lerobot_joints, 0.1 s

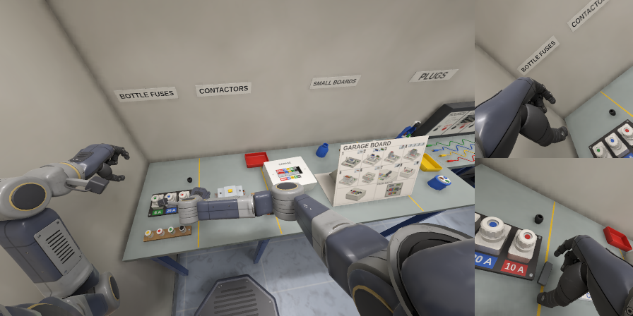R joints -9 50 -87 68 11 -77 105, 472 119 45, 6 13 -99, 97 -23 2, 51, tips 15 2 125, 15 92 125, 7 43 75, -10 40 66, -21 39 60. L joints 50 31 -24 126 39 -94 -6, 467 284 346, 38 -6 -92, -91 14 -39, 32, tips 15 -15 125, 15 -78 126, 7 -44 74, -10 -40 66, -22 -39 59. Torso joints 685. Base. Camera 112 -10 724, 66 -10 -74, -15 -99 0
{"right_j1.pos": -9.3, "right_j2.pos": 50.2, "right_j3.pos": -86.6, "right_j4.pos": 68.3, "right_j5.pos": 11.4, "right_j6.pos": -77.2, "right_j7.pos": 105.2, "right_grip.pos": 53, "right_thumb_x.pos": 15.3, "right_thumb_y.pos": 1.6, "right_thumb_z.pos": 124.6, "right_index_x.pos": 15.2, "right_index_y.pos": 91.7, "right_index_z.pos": 125.1, "right_middle_x.pos": 6.5, "right_middle_y.pos": 43.4, "right_middle_z.pos": 74.6, "right_ring_x.pos": -9.8, "right_ring_y.pos": 40.2, "right_ring_z.pos": 66.3, "right_little_x.pos": -21.4, "right_little_y.pos": 39.3, "right_little_z.pos": 59.7, "left_j1.pos": 50.4, "left_j2.pos": 31.3, "left_j3.pos": -23.6, "left_j4.pos": 126.5, "left_j5.pos": 39.2, "left_j6.pos": -93.8, "left_j7.pos": -6.3, "left_grip.pos": 33, "left_thumb_x.pos": 15.4, "left_thumb_y.pos": -14.5, "left_thumb_z.pos": 124.5, "left_index_x.pos": 15.1, "left_index_y.pos": -78.3, "left_index_z.pos": 125.7, "left_middle_x.pos": 6.6, "left_middle_y.pos": -43.9, "left_middle_z.pos": 74.4, "left_ring_x.pos": -9.8, "left_ring_y.pos": -40.3, "left_ring_z.pos": 66.0, "left_little_x.pos": -21.6, "left_little_y.pos": -39.4, "left_little_z.pos": 59.3, "t1.pos": 684.5, "forward.pos": 0.0, "left.pos": 0.0, "turn_left.pos": 0.0}

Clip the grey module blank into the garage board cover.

{"right_j1.pos": -9.3, "right_j2.pos": 50.2, "right_j3.pos": -86.6, "right_j4.pos": 68.3, "right_j5.pos": 11.2, "right_j6.pos": -77.0, "right_j7.pos": 105.3, "right_grip.pos": 53, "right_thumb_x.pos": 15.3, "right_thumb_y.pos": 3.0, "right_thumb_z.pos": 124.5, "right_index_x.pos": 15.2, "right_index_y.pos": 89.2, "right_index_z.pos": 125.1, "right_middle_x.pos": 6.5, "right_middle_y.pos": 43.4, "right_middle_z.pos": 74.7, "right_ring_x.pos": -9.8, "right_ring_y.pos": 40.2, "right_ring_z.pos": 66.7, "right_little_x.pos": -21.2, "right_little_y.pos": 39.3, "right_little_z.pos": 60.2, "left_j1.pos": 50.4, "left_j2.pos": 31.3, "left_j3.pos": -23.6, "left_j4.pos": 126.5, "left_j5.pos": 39.2, "left_j6.pos": -93.8, "left_j7.pos": -6.3, "left_grip.pos": 33, "left_thumb_x.pos": 15.3, "left_thumb_y.pos": -14.7, "left_thumb_z.pos": 124.5, "left_index_x.pos": 15.0, "left_index_y.pos": -78.5, "left_index_z.pos": 125.7, "left_middle_x.pos": 6.6, "left_middle_y.pos": -43.9, "left_middle_z.pos": 74.5, "left_ring_x.pos": -9.8, "left_ring_y.pos": -40.4, "left_ring_z.pos": 66.2, "left_little_x.pos": -20.8, "left_little_y.pos": -39.5, "left_little_z.pos": 59.5, "t1.pos": 684.5, "forward.pos": 0.0, "left.pos": -0.1, "turn_left.pos": 0.0}
